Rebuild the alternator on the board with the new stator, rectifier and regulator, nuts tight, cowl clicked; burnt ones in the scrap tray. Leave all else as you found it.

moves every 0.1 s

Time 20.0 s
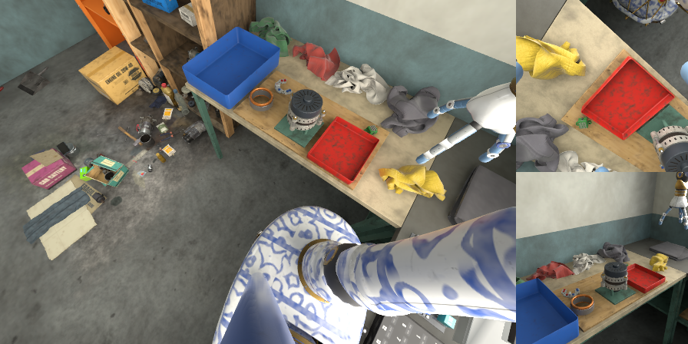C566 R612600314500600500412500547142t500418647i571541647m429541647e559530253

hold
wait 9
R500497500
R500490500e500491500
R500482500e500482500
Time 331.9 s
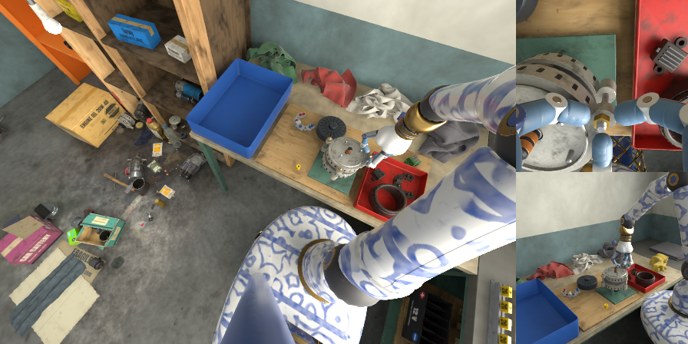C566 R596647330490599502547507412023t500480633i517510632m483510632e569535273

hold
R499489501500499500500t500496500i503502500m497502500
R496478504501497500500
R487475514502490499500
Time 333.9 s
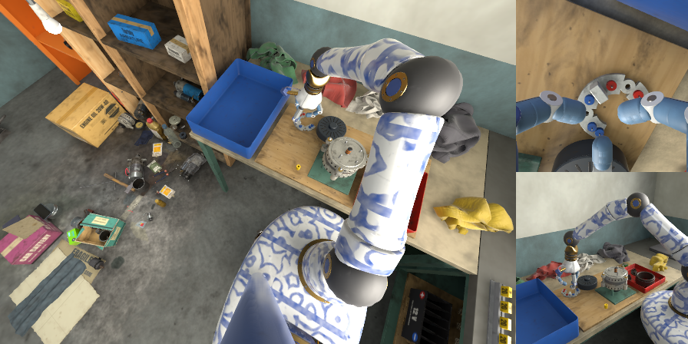C566 R547664385495599509560496580031t500476633i520512633m480512633e564560309

R500525501501493499500
R500514499
R500504499
hold
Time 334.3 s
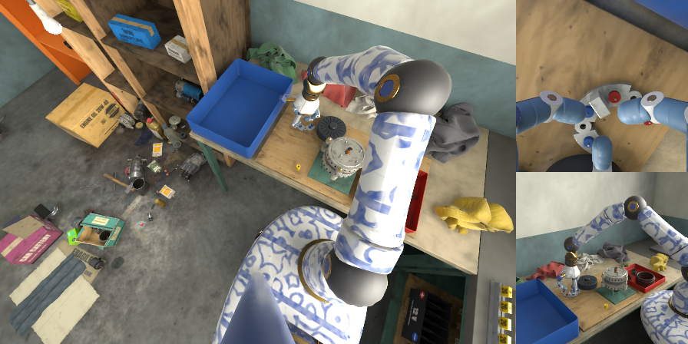C566 R547669385496599509557495582031t500476633i520512633m480512633e565563312

hold
R500506499
R499513498501501501500
R499516499
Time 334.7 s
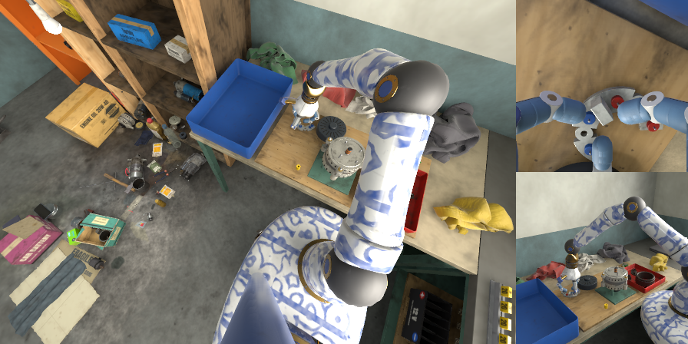C566 R546672384495599510558495581031t500476633i520512633m480512633e565564313

R500513499t500504500i498499500m502498500
R500509499t500510500i493496500m507496500
R500505500t500504500i497498500m503498500
Rt500503498i496498498m504498498
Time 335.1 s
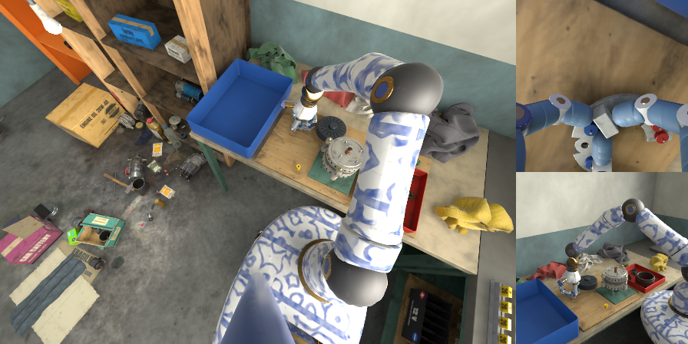C566 R546675384495599510558495581020t500483633i516509632m484509633e565565314

Rt500504496i493496495m507496495
Rt500505497
Ri495497497m504497497
Rt500505498i495497497m505496497
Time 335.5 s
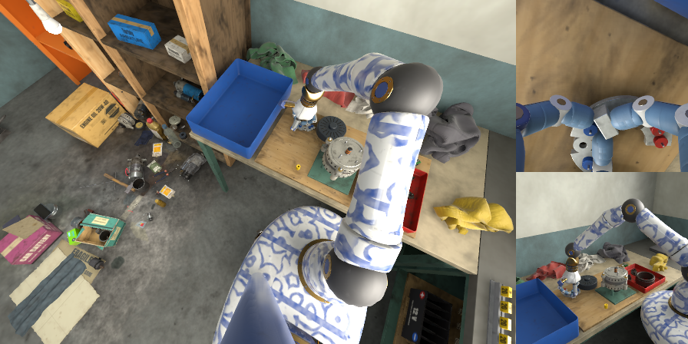C566 R546676384495599510558495581016t500484632i514508631m486509631e565566314

R500499500t500506497i494496496m507495496
R500495500
R500490500
R500486499
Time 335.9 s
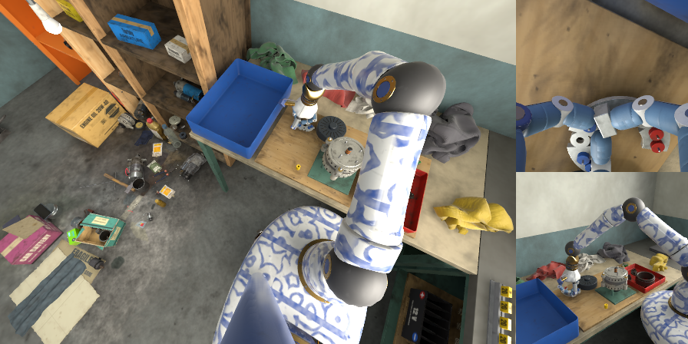C566 R546673384495599510558495581014t500486631i514508631m487506631e565565313

R500485499m506497496
R500489500i493495496m507498496
Rt500505496i491495494m508498494
Rt500506495i490494493m509497493
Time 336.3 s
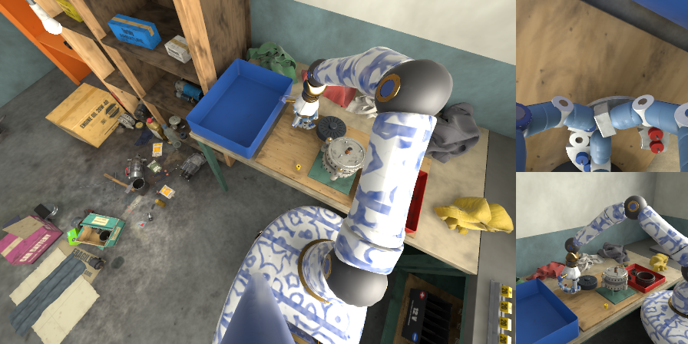C566 R546670384495599510558495581014t500486631i514508631m487506631e564563312

Rt500507495i489494493m510497493
R500497500
R500484500500502500500
R501468499500504500500
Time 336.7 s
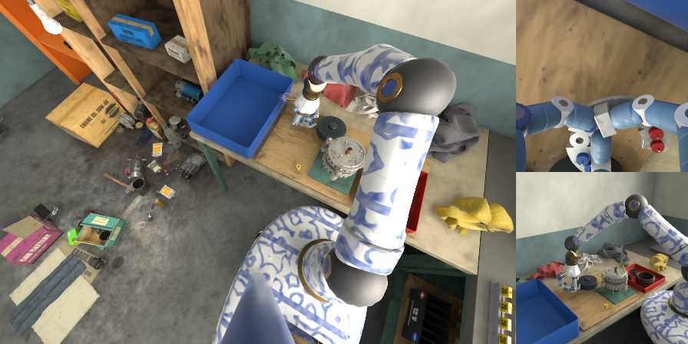C566 R546665384495599510559495580014t500486631i514508631m487507631e564561311

R502452496499510500500
R504444492498516500500
R509444481498519501500
R516450468497521501500
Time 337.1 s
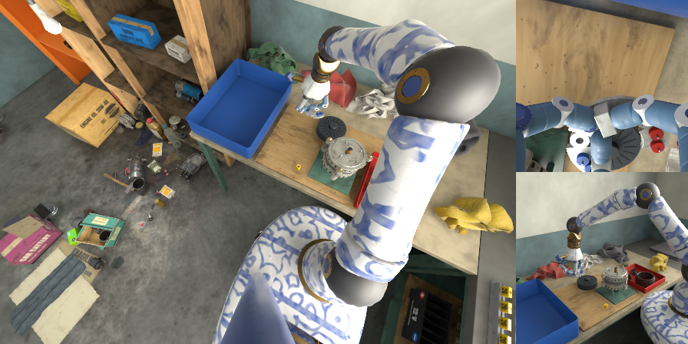C566 R549643378496599509576497565014t500486631i514508631m487507631e563550301

R523465454497522501500
R527480446497522501500
R530491442497521500500
R529496443497520500500
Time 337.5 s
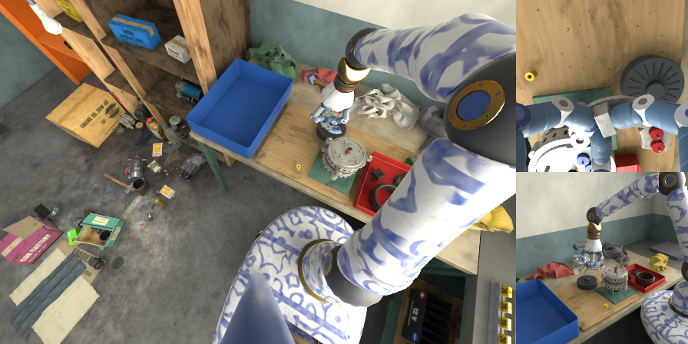C566 R561635356498600507592499539014t500486631i514508631m487507631e562538281

R526499448498518500500
R523501455498515500500m510498494
R518505465498509500500
R513508475498504500500
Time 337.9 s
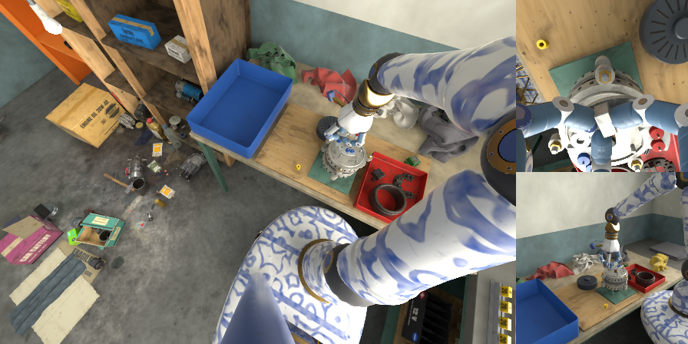C566 R569637339498600506598500522014t500486631i514508631m487507631e559532267

R507506486
hold
hold
hold
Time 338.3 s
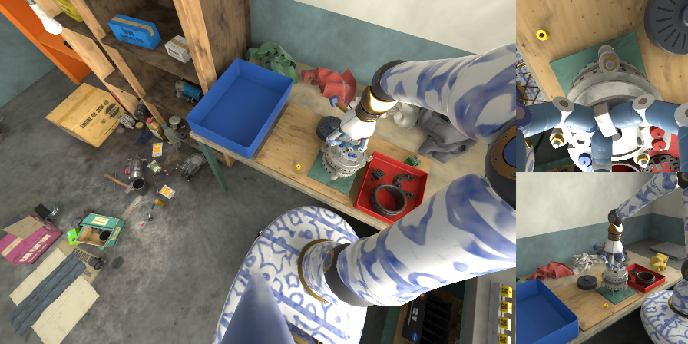C566 R571638337499600505598500521014t500486631i514508631m488507631e559532266

R500502500500503500500
R500504500501505500500
R500507500501504500500
R500509500
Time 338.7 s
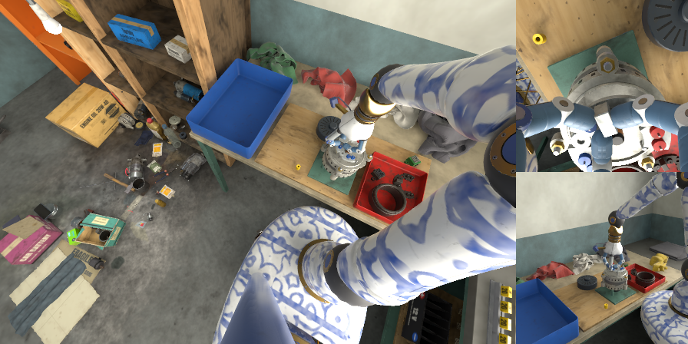C566 R571640337499600506599500516014t500486631i514508631m488507631e560532267

R500510500
R500510500
R500510500
R500509500
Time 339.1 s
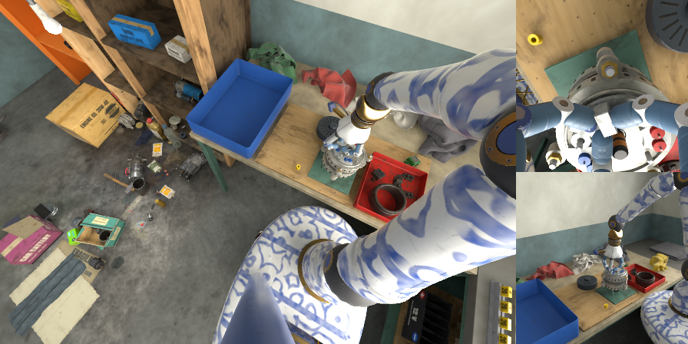C566 R571644337499600506599500516014t500486631i514508631m488507631e561533269

R500506500
hold
Ri488493491m510498494
hold
Rt500505496i491495494m507499496
Rt500502499i497498498m503499499
Rt500499500i501500500m499500500
Rt500498500i501501500m499501500
Rt500497500i501501500m498501500
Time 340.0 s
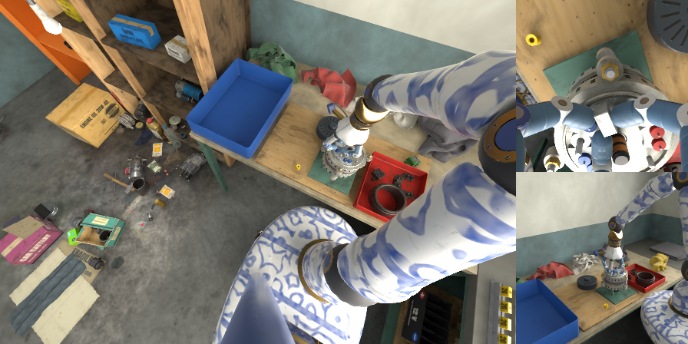C566 R571645337499600506599500516017t500484631i516508631m487508631e561533270

Rt500497500i502501500m498502500
Rt500494500i505503500m495503500
Rt500494501i506504501m495503501
Ri504503501m496502501
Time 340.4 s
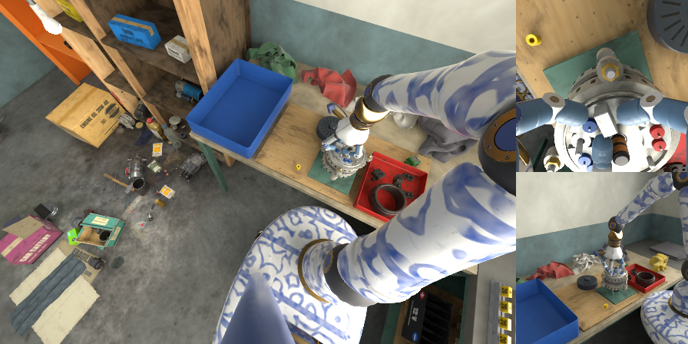C566 R571645337499600506599500516028t500478632i520511631m482511631e561533270

Rm497501501
Ri502501502
Ri502501502
R500498500t500503501i499500502m502499501
R499490500t500502500i499500500m501499500
R495484500500501501500t500505498i494497497m506497497
